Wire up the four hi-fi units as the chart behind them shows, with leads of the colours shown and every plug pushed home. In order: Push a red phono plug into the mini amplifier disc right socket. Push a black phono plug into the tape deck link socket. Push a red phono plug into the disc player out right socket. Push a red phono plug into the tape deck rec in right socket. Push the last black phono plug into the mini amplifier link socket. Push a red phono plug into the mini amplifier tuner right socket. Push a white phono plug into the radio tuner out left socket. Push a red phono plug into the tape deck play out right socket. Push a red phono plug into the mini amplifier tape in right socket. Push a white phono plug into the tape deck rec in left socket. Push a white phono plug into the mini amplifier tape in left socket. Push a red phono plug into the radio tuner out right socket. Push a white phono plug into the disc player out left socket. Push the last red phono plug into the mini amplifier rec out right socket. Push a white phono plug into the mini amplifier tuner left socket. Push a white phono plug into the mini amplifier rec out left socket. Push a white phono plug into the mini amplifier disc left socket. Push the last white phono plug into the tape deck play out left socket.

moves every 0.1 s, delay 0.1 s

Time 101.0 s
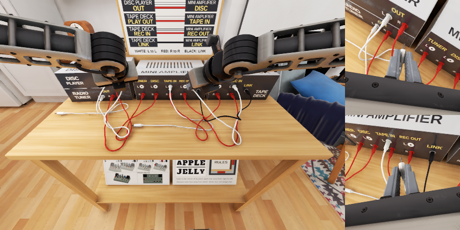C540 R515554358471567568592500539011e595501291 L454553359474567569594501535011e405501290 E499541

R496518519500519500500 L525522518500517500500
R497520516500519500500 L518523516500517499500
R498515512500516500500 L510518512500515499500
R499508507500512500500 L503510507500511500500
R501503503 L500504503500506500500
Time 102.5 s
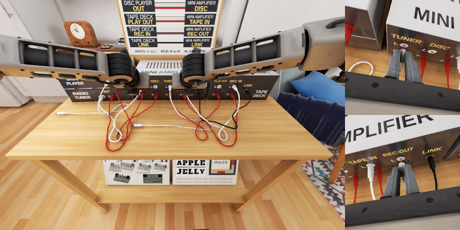C540 R513565372500568574600500500011e575506302 L466564373500567574600500500011e407508295 E499541

hold
R500500506 L499500507
R500500510 L499500511
R499500512 L499500511
R499500511 L499500511
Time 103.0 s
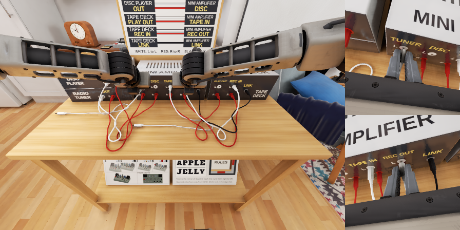C540 R513565374500568573600500500011e575506303 L466564375500568574600500500011e408509296 E499541

R500500511 L499500511
L499500509e503498501
R500500505 L499500505
R500500502e500497499 L499500502
R500500501 L499500501
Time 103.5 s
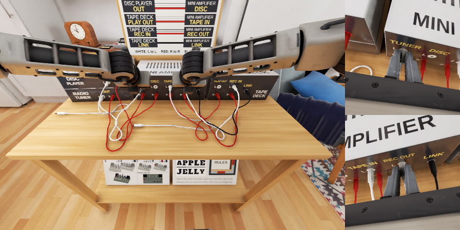C540 R513565375500568573600500500011e574507303 L466564376500568574600500500011e409508296 E499541

hold
hold
R500500501501500500510 L499500501501500500510
hold
R499500500 L500500500
R499499498500499500500 L500499498500498500500
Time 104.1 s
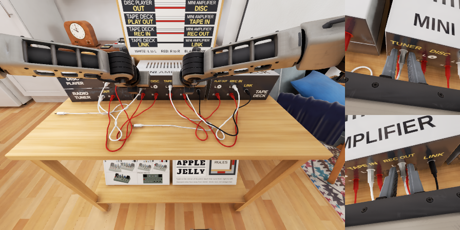C540 R513565375500567574600500500021e575506302 L466564376500567574600500500021e408508296 E499541

R498494495500492500500 L498493496500492500500
R496488492500485500500 L496486494500486500500
R494486488500482500500 L488481491500483500500
R490488484500482500500 L479479489500482500500
R487490483500482500500 L472483487500482500500
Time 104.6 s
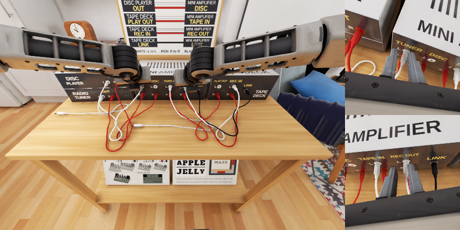C540 R511561371487567573598500518021e581504300 L463559373487567573599500517021e411505296 E499541

R485493483500481500500e512495492 L469487488500482501500e496489493
R484496482500481500500e511496493 L467493488500482501500
R484498482500482501500e509499495 L466495489500482500500
R483499483499482501500 L465498489499481500500
R483501483499481500500 L465500490499481500500
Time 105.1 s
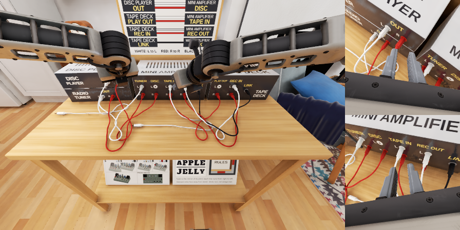C540 R503557362462567564586500551021e587502296 L447553367464566565587500549021e408501292 E499541

R483503482500481500500 L466502490500482500500
R483504482500482500500 L466503490500482500500
R484504483500482500500 L466505490500482501500
R484505484500481500500 L466506490500482501500
R484506484500481500500 L466508491500482500500e495503498
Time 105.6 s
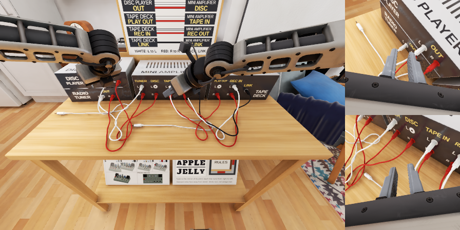C540 R494558352443567547564500577021e589504296 L428554361444567549565500576021e404502290 E499541

R483507484500481500500 L467509491500482500500
R483508483500481500500 L468510491500483500500
R484510484500482500500 L468512491500483500500
R485511485500482500500 L468514492500482500500
R486512486500481500500 L470517492499482500500
